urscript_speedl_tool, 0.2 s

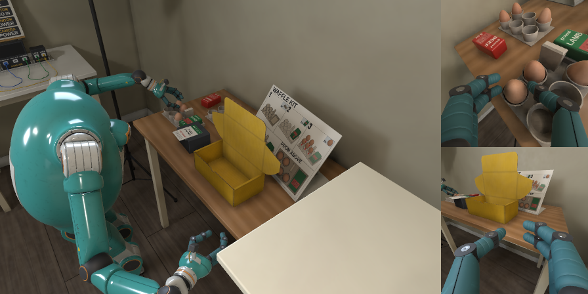R -20 805 576, 47 12 87, 88 -9 -46, 28, tips 0 -23 145, 12 22 147, -12 22 147. L -227 863 1462, 78 63 2, -14 21 -97, 43, tips 0 30 145, 12 -31 147, -12 -29 147. Base. Camera 916, 0 62 78, 100 0 0

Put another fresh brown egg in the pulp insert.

speedl(in_tool([0.000, 0.000, 0.000, 0.00, 0.00, 0.00]), a=5) # right
rq_move(198) # right
set_thumb([0.000, 0.000, 0.000]) # right
set_index([0.000, 0.000, 0.000]) # right
set_middle([0.000, 0.000, 0.000]) # right
speedl(in_tool([0.088, -0.024, -0.061, 0.00, 0.00, 0.00]), a=5) # left
rq_move(168) # left
set_thumb([0.000, 0.000, 0.000]) # left
set_index([0.000, 0.000, 0.000]) # left
set_middle([0.000, 0.000, 0.000]) # left
set_base([0.000, 0.000, 0.00])
